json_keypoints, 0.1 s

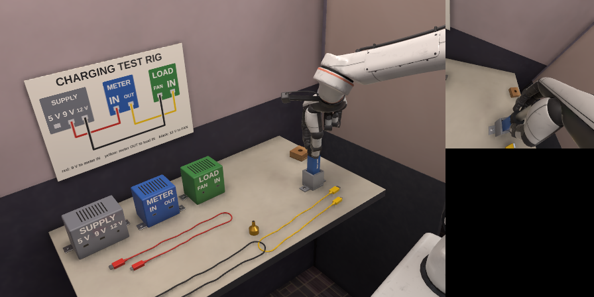R 498 -53 131, 1 0 -100, 70 -72 0, 28, tips 21 40 177, 34 88 178, 9 90 178, -14 61 79, -31 59 72. Camera -73 775 689, 66 -57 -48, -68 -73 -8
{"arm": {"points": [497.3, -54.0, 250.7, 481.4, -36.2, 130.6, 514.9, -70.7, 130.7], "thumb": [20.6, 40.0, 176.6], "index": [34.2, 88.3, 177.9], "middle": [9.1, 90.4, 178.3], "ring": [-14.1, 61.1, 79.0], "little": [-31.3, 59.4, 71.9]}}

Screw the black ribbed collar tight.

{"arm": {"points": [499.3, -53.7, 251.1, 492.9, -38.0, 131.1, 504.7, -69.3, 131.1], "thumb": [22.5, 60.0, 171.5], "index": [31.9, 79.8, 174.6], "middle": [8.3, 79.5, 174.2], "ring": [-14.3, 61.5, 78.7], "little": [-30.7, 59.4, 71.9]}}
